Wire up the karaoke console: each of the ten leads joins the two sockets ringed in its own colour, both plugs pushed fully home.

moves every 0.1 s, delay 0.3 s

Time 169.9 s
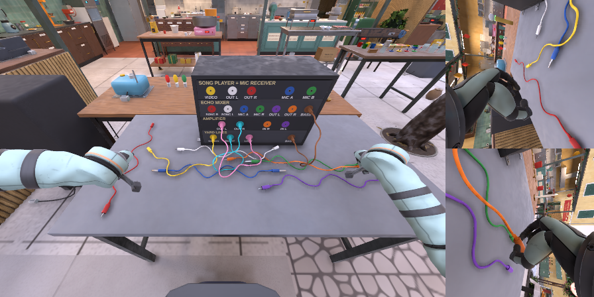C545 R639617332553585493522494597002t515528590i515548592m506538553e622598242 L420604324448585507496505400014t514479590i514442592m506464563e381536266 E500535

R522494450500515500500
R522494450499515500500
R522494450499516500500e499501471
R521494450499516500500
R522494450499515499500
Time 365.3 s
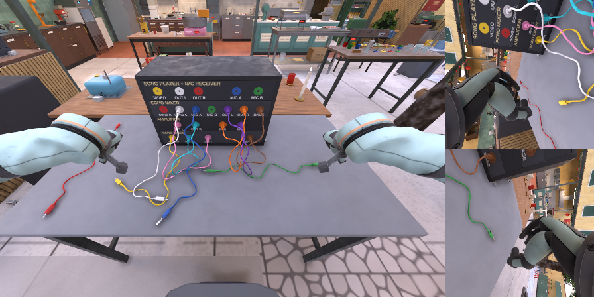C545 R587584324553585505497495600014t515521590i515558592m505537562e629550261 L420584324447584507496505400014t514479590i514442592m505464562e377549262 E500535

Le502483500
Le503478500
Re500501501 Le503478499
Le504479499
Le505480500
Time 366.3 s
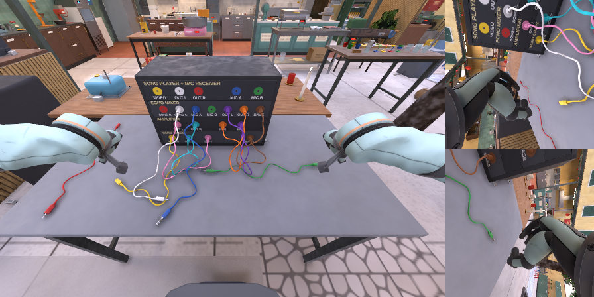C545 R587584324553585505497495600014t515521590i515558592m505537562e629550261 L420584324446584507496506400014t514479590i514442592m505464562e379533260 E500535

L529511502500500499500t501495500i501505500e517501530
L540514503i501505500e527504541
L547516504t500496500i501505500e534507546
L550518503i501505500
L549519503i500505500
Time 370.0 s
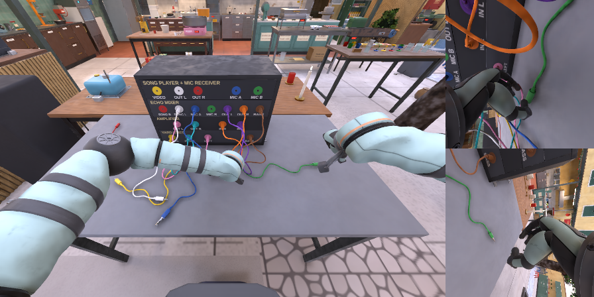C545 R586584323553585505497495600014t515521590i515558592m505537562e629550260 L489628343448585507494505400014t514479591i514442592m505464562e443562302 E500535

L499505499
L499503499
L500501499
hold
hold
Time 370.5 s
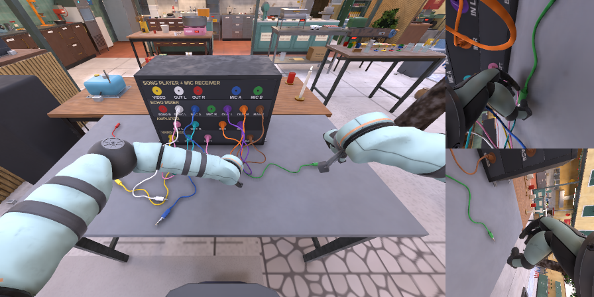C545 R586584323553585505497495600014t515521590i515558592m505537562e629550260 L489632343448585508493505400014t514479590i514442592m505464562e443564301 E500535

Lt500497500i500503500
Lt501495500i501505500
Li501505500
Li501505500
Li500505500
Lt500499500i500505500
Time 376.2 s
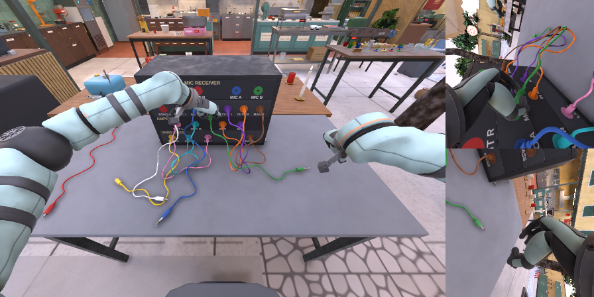C545 R587584323553585506497495600014t515521590i515558592m505537562e629550260 L493583369504586551400505500002t515472590i515452592m505462553e416553297 E500535

L500499501496500500500
L500499500
hold
hold
hold
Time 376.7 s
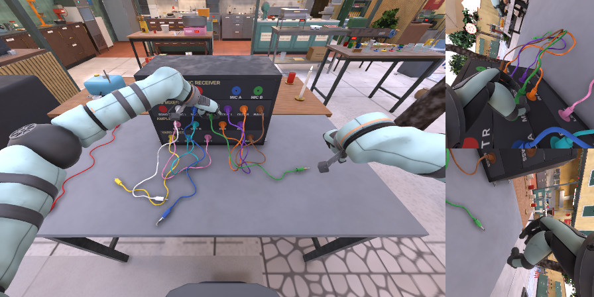C545 R587584323553585505497495600014t515521590i515558592m505537562e629550260 L493584370504590543400505500002t515472590i515452592m505462553e420553298 E500535

L499499499
L499499501
L499499502
L499499503
L499498503
L499497503
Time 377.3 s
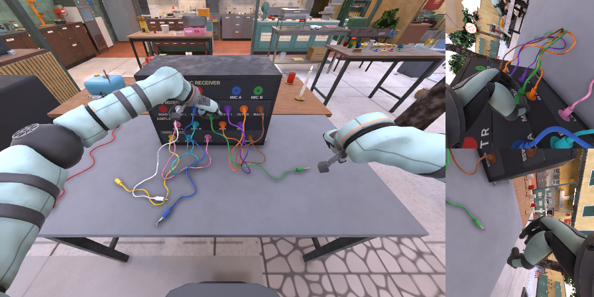C545 R587584323553585505497495600014t515521590i515558592m505537562e629550260 L493584370504590543400505500002t515472590i515452592m505462553e421553299 E500535

L499497503
L499497503
L498497502
L499497500
hold
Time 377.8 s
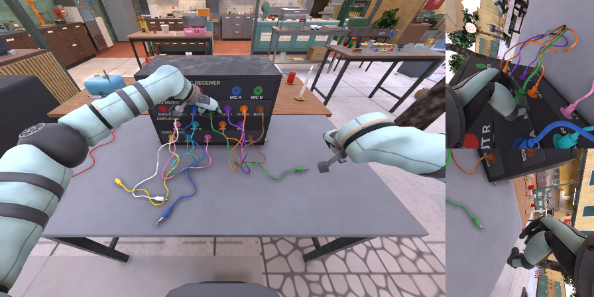C545 R587584323553585505497495600014t515521590i515558592m505537562e629550260 L493584373504590543400505500002t515472590i515452592m505462553e423553299 E500535

hold
hold
Lt501482491i504519485
Lt501484492i504518487
L498497499t501486493i504517488
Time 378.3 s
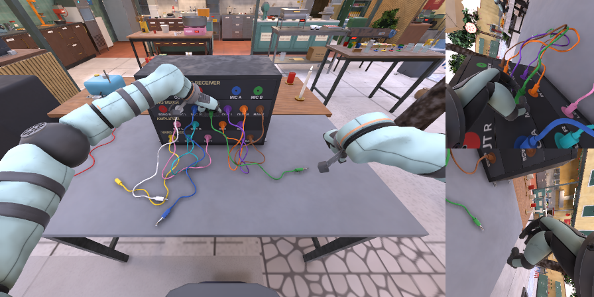C545 R587584323553585506497495600014t515521590i515558592m505537562e629550260 L493584373504590543400505500002t515472590i515452592m505462553e423553300 E500535

L498496499t501487494i503516489
L499497501i503515489
L499498503t501488495i503515490
L499498503i503514490
L499499503
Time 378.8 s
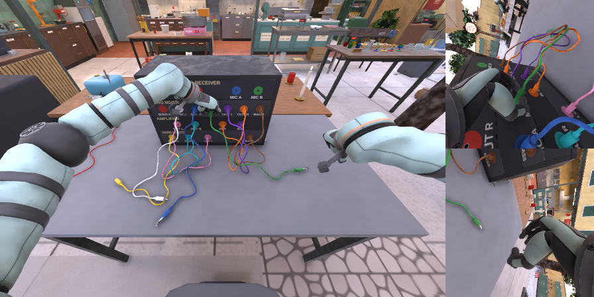C545 R587584323553585506497495600014t515521590i515558592m505537562e629550260 L493583374504590543400505500003t514472590i516452592m505462553e423553300 E500535

L499499500i503514491
hold
hold
hold
hold
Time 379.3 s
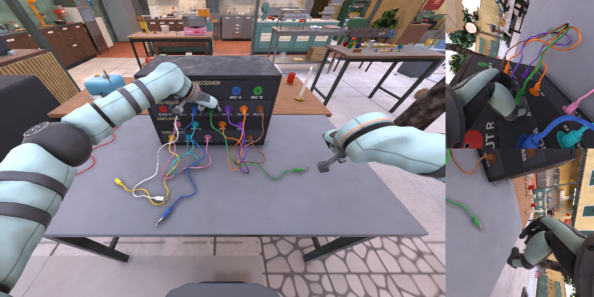C545 R587584324553585505497495600014t515521590i515558592m505537562e629550260 L493583374504590543400505500003t514473590i515452592m505462553e424553300 E500535

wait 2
L499499500t502482491i504519486
L499499502t503478487i506522481
L499498504t503477486
L499498504i505522480
L498499504
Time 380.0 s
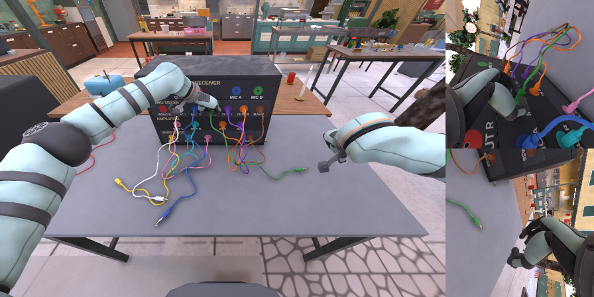C545 R587584323553585506497495600014t515521590i515558592m505537562e629550260 L493583374504590543400505500003t514473590i515452592m505462553e424553300 E500535

L498499505
L498499505
L498498506
L498498507
L497498508t503477486i505522483
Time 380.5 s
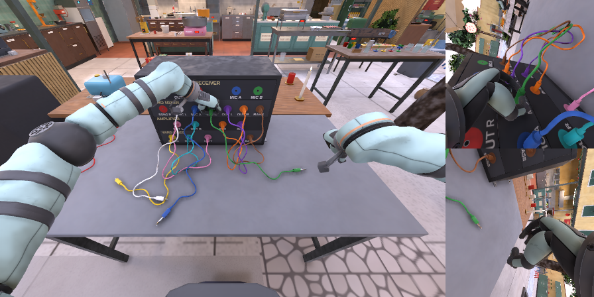C545 R587584324553585506497495600014t515521590i515558592m505537562e629550261 L493583377504590543400505500002t515472589i516453592m505462553e427553301 E500535

L497498509
L497498510
L497498509
L497498507
L497498506
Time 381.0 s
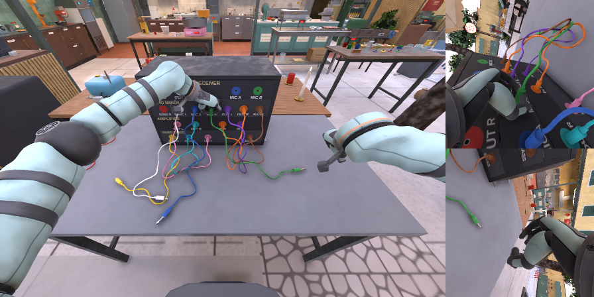C545 R587584324553585506497495600014t515521590i515558592m505537562e628550262 L493583379504590543400505500002t517471589i516452592m505462553e429553302 E500535

L497498506
L497498507
hold
hold
L497498502t500483490i504518487
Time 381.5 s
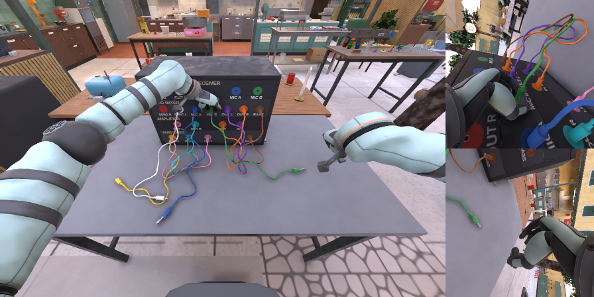C545 R587584324553585506497495600014t515521590i515558592m505537562e628550262 L493584381504590543400505501002t517471589i516452592m505462553e431553303 E500535

L497498498t500494498i501507497
L498498498t500501500i500501500
Lt500501500i500499500
Lt500502500i500499500
Lt500502500i500498499
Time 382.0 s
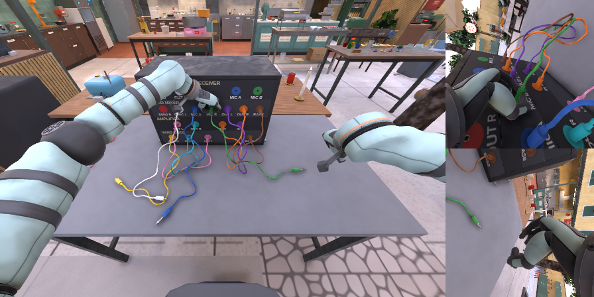C545 R586584324553585505497495600014t515521590i515558592m505537562e628550261 L492583380504590544400505500002t517472589i515452592m505462553e430553302 E500535

Lt499506501i499494499m500500501
L498498498t498508502i499491498m500501504
Lt497505501m500500505
Lt498501500i500497499m500500505
R499500500 L499494496m500500505
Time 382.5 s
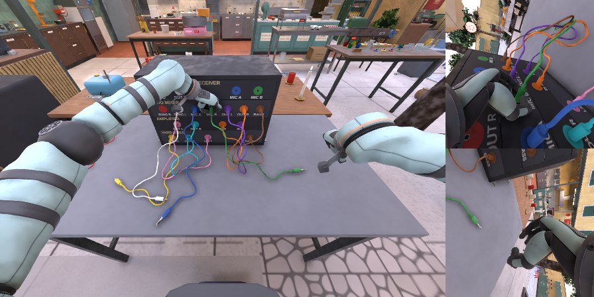C545 R586584323553585505497495600014t515521590i515558592m505537562e629550260 L492583379504590543400505500008t517475589i515448592m505462553e430553301 E500535

R498506504500499500500 L499485491m500501504
R497513507500497500500 L499478484501498500500m500501503
R496520511500496500500 L499478474503494500500m500501502
R495524514500496500500 L498482464505489500500
R494526515501495500500 L497488459505486501500
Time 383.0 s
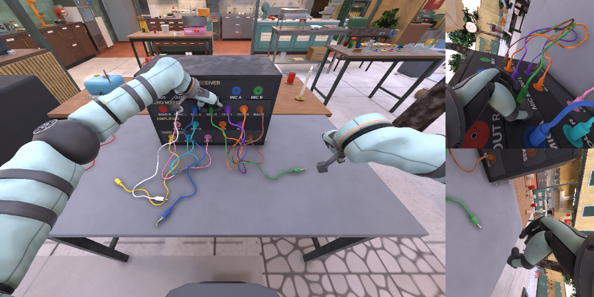C545 R586585324553585506497495600014t515521590i515558592m505537562e628551261 L492580378504590543400505500015t515480590i515442591m505463560e428552301 E500535

R495527514501495500500 L494493460505484500500e471479485
R496528514500496500500 L488495465504483500500
R496528514500497500500 L480497472502483500500
R496528514501497500500 L474497478500483500500
R496528512 L471498482499482500500
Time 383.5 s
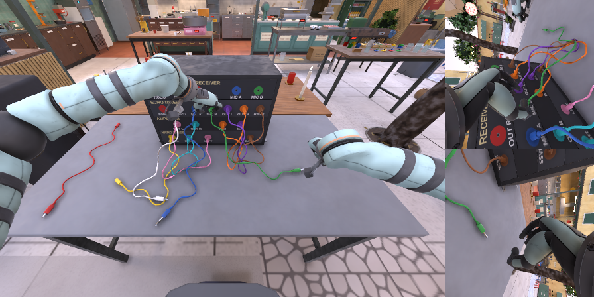C545 R584599332552585510489496599014t515521590i515558592m505537562e627561264 L490572360493586551402505478014t515479590i515442591m505464562e410542294 E500535

R496527510 L469498483500482500500
R497524508 L469498484500482500500
R498518506 L469498484499482500500
R498511504 L469499483499482500500
R499505501 L469500483499482501500
